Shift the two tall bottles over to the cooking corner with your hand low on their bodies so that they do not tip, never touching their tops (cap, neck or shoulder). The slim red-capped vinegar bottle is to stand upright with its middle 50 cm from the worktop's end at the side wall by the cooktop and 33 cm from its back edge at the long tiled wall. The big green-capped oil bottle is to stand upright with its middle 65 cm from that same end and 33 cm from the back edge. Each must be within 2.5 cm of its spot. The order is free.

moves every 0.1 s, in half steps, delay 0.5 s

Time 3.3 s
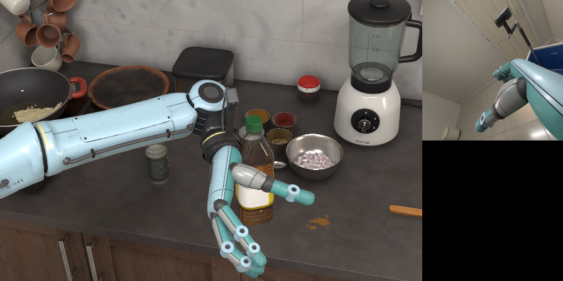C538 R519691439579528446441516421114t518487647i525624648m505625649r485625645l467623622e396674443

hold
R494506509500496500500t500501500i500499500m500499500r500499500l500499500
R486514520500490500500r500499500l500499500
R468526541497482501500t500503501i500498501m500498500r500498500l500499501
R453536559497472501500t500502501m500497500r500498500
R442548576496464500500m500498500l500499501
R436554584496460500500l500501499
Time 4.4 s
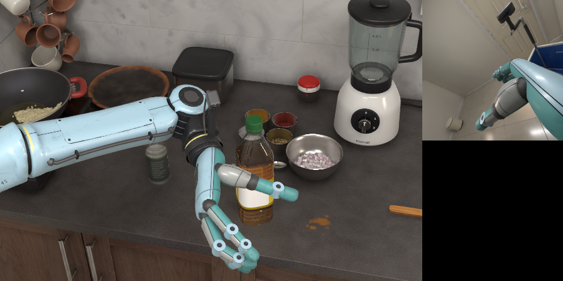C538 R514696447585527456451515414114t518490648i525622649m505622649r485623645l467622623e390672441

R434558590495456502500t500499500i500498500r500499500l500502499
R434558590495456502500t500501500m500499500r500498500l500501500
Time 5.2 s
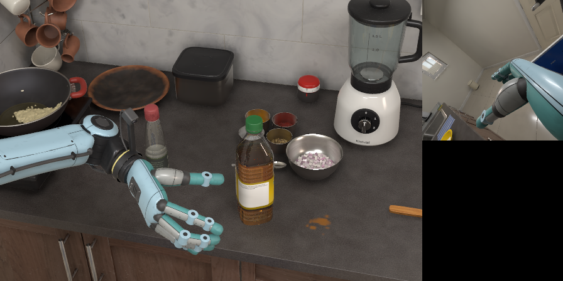C538 R491716481596526501498509400106t518493649i525614651m505620649r485619645l467621624e372671430

R439558592495456502500t500502500i501505498m500498500r500498500l500501500
R439558594495456502500t500503500i501507498m500499500r500498500
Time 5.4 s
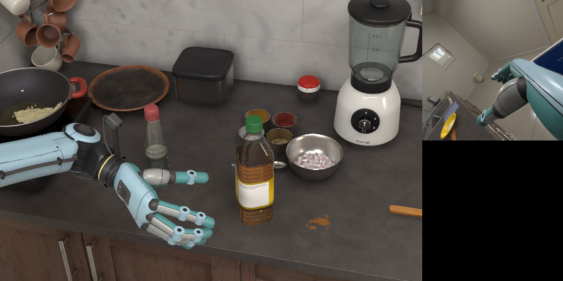C538 R486721489595527513511507401104t518495649i525614651m505618649r485618645l467619624e370671427

R439558594496456500500t500513501i500502499m500496500r500498500l500496502
R439558594495456502500t500500499i500508498m500499500l500499501
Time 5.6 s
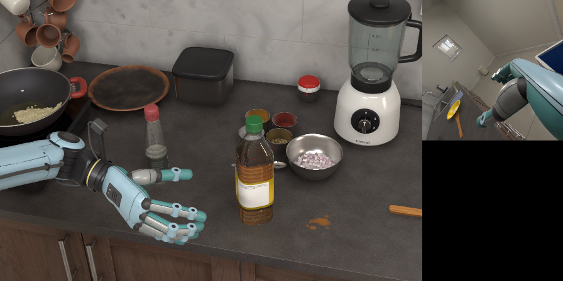C538 R480727497593527524524506403102t518495648i525613651m505616649r485617645l467618625e369671426

R439560592495456502500t500499500i500505498m500498500r500498500l500497501
R441558593495456502500t500495499i500501498l500497501
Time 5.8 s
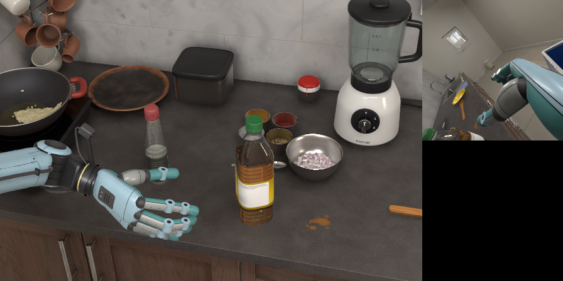C538 R474732506589528536536505407099t518497648i524612652m505615649r485616645l467620624e369672425

R443560594496456500500t500499500i500494499m500498500r500498500l500499500
R444560596497456501500t500510501i500502500m500498500r500499500l500499501
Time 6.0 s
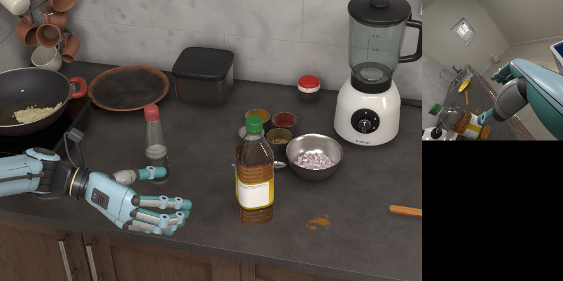C538 R469737514584529546547504412097t518499648i525613651m505614649r485615645l467618625e370672425

R446562597497456503500t500501500i500506499r500498500l500498501
R449566596495458502500t500500499i500502499m500499500
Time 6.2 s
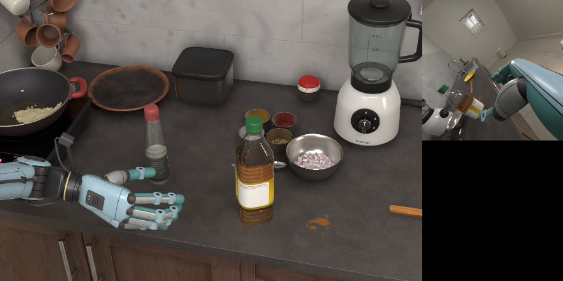C538 R463742523577530556558502419093t518502648i525615651m505612649r485614645l467616626e370672426

R457570591496462500500t500498499i500494499m500498500r500498500l500499500
R468572584496468500500i500497498l500499501
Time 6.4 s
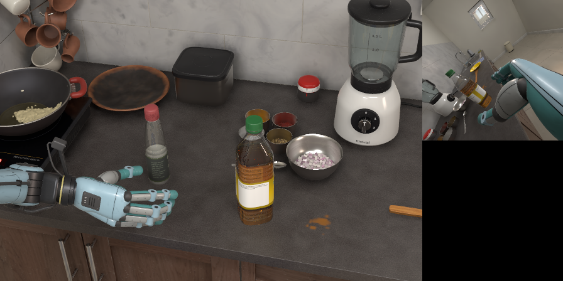C538 R459746529572531563565502424096t518500648i525615651m505612649r485613645l467614627e371673428

R483568571497476501500m500499500
R494554553t500504501i500505499m500499500e516510569
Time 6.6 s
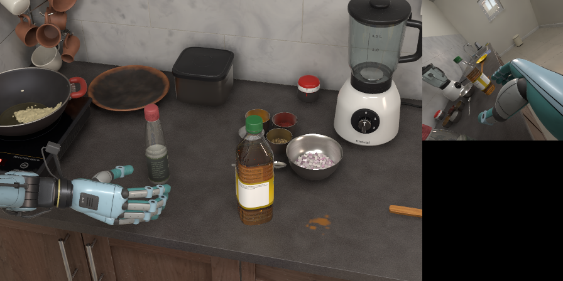C538 R452753540561532573577501436091t518504649i525616651m505610649r485612645l467614627e372673431

R500538532500492500500t500500501i500498500m500500499
R502518516t500499500m500500499
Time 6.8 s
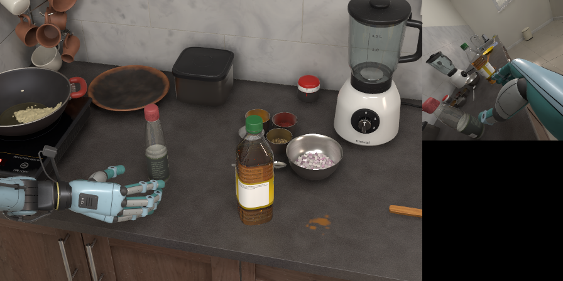C538 R447758548551533579584500445091t518502648i524612652m505610649r485611645l467612628e373674436

R502508505500498500500m500501500
hold
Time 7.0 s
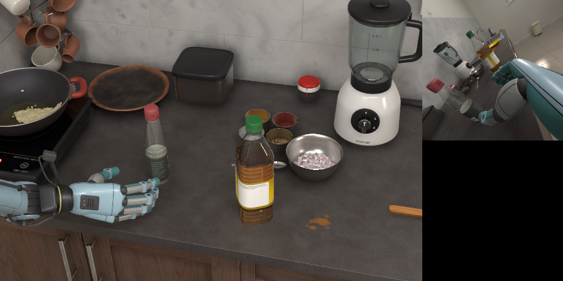C538 R444765556544534583588500453089t518503648i525610650m505609649r486610645l467612628e374675442

hold
hold
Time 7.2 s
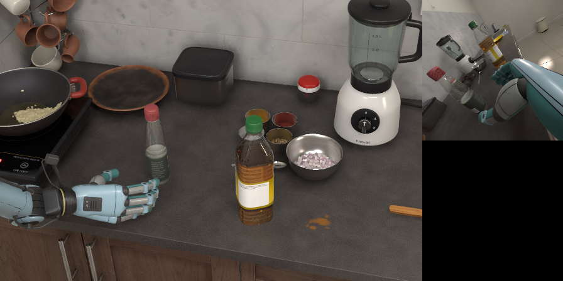C538 R443770560541535584590500457088t518505648i525613650m505608649r486610645l467611628e375676448

R507500514
R515500527t500501500m500498500r500498500l500494502
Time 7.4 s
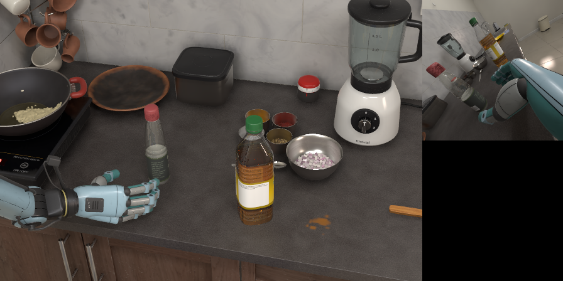C538 R443771561540535585591500458088t518503648i525609650m505608648r486610645l467611628e376676451

R524504546t500505500i500497500m500495500r500494500l500491502
R532506560t500508500i500493500m500492500
R536510571t500505500i500491500m500495500r500495500
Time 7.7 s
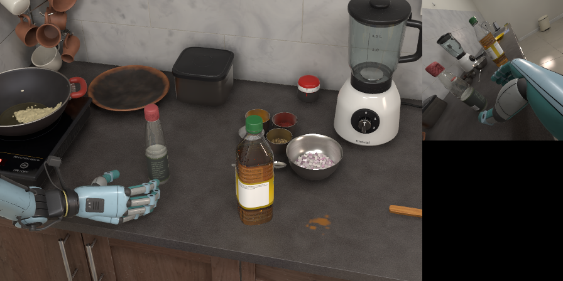C538 R443771561540535585591500458088t518503648i525608650m505609649r486610645l467611628e376676452

R536508571t500504500i501497500m500495500r500495500
R531508562t500504500i501497500m500496500
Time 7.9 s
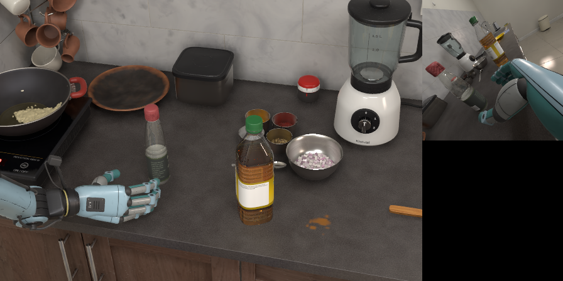C538 R444771563540535585591500458088t518503648i525608650m505609649r486610645l467611628e376676452

R525506551i500500499m500499500r500494500l500497500
R519506540t500500499m500499500r500499500l500499500
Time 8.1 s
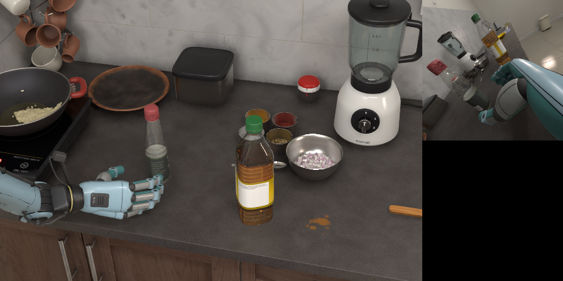C538 R446772567540535585591500458083t518505648i524607650m505606649r486606645l467603630e377677455

R515504532t500502500i500497500m500496500r500497500l500497500
R509502521t500505500i500494500m500492500r500495500l500495500
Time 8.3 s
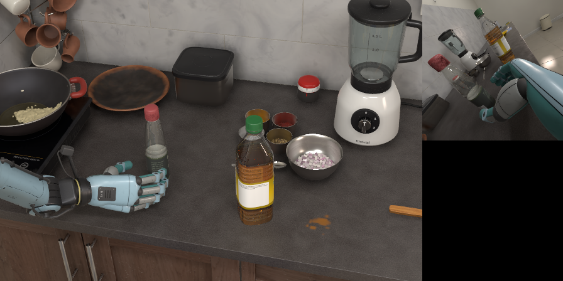C538 R449773573540535585591500458074t518509648i525601650m505602649r486603645l467602630e379679461

Rt500509500i500491500m500490500r500491500l500491500
R501500503t500511500i500490500m500490500r500489500l500490500
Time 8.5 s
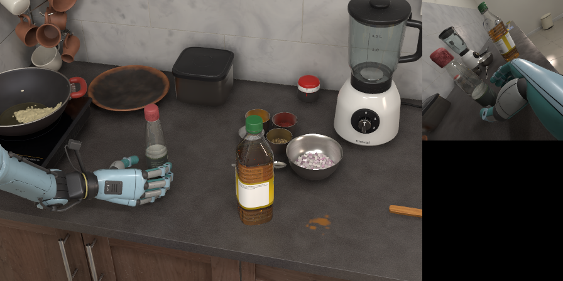C538 R452773578540535585591500458070t518512648i525600650m505599649r486600645l467602630e381680466

Rt500511500i500489500r500489500l500490500
Rt500510500i500489500m500503500r500489500l500490500
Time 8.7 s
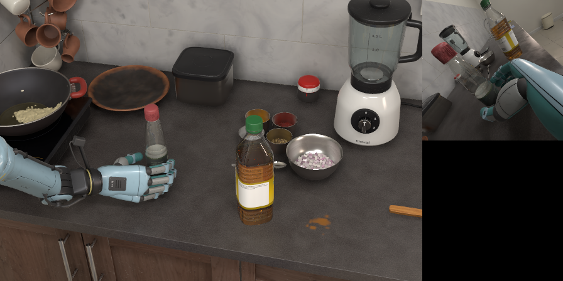C538 R453774582540535585591500458070t518512648i525600649m505599649r486598645l467600630e382682469

Rt500499500i500501500m500499500r499500500l500497500
Rt500506499i500500499m500498500r500499500
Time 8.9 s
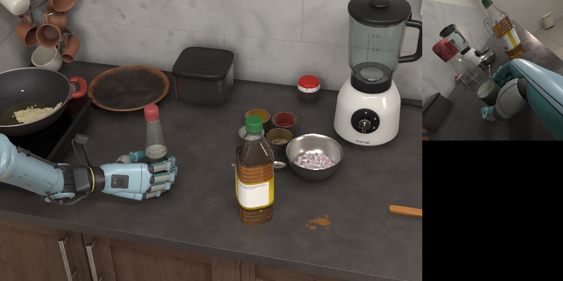C538 R454774584540535585591500458062t518515648i525595649m505594649r486595645l467596630e383682471

Rt500512498i500497499m500495499r500498499
Rt500514498i500494499m500496499r500498499
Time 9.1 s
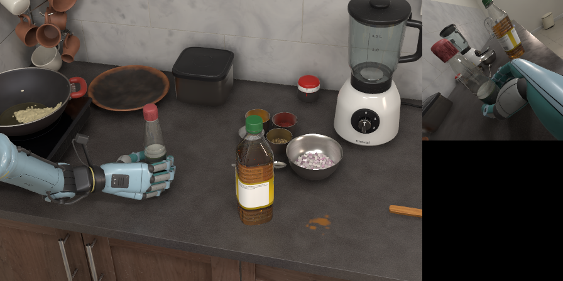C538 R454774584540535585591500458049t518521648i525589649m505588649r486588645l467589630e383682472

Rt500512498
R500498500t500514498i500492499m500494499l500498500
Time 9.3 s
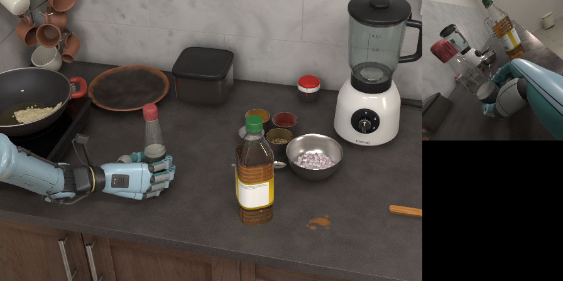C538 R454774584540535585591500458048t518521649i525586650m505589649r485584645l467583630e383682472

R500492500
R500486500
